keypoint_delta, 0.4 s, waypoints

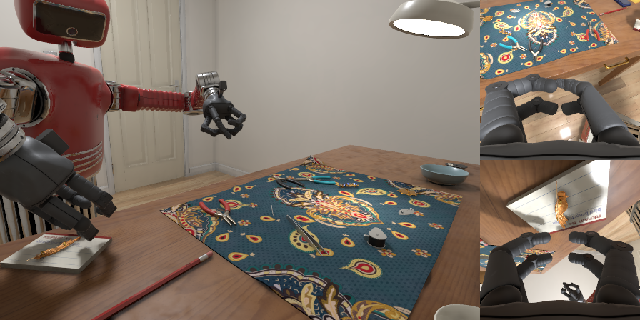R -221 191 356, 28 83 49, -88 1 48, 24, tips 19 -20 131, 18 20 130, -18 20 130, -18 -20 130. L -31 119 747, 33 62 -72, -91 0 -42, 0, tips 0 0 147, 18 -11 108, -18 -11 108, -18 11 108. Camera 222, 1 25 97, 100 -2 0

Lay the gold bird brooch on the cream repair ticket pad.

R498513495520473524513473531t500500500i500501501m500500500r500500500 L500500500i500500500m500500500r500500500
